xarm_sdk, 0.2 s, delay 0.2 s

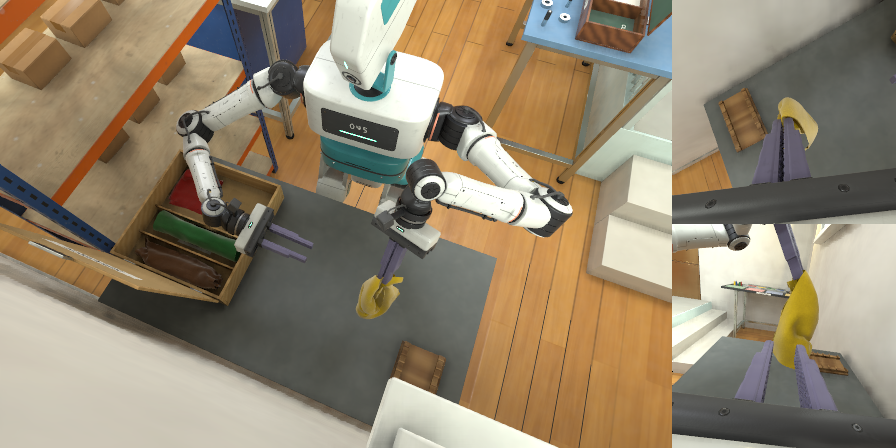R 462 -30 1031, 4 99 -11, 100 -4 0, 29. L 484 181 1130, 49 -6 -87, -35 -93 -14, 3. Base. Camera 752 183 1983, -37 -16 -91, -35 94 -2
right.set_servo_cartesian([461.8, -30.2, 1031.3, 177.6, -83.6, 90.3])
right.set_gripper_position(195)
left.set_servo_cartesian([483.8, 181.0, 1129.7, -171.0, -28.2, -25.0])
left.set_gripper_position(17)
base.move(0.0, 0.0, 0.0)

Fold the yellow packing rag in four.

left.set_servo_cartesian([483.7, 181.1, 1129.7, -171.0, -28.3, -25.0])
left.set_gripper_position(0)
base.move(0.0, -0.1, 0.0)
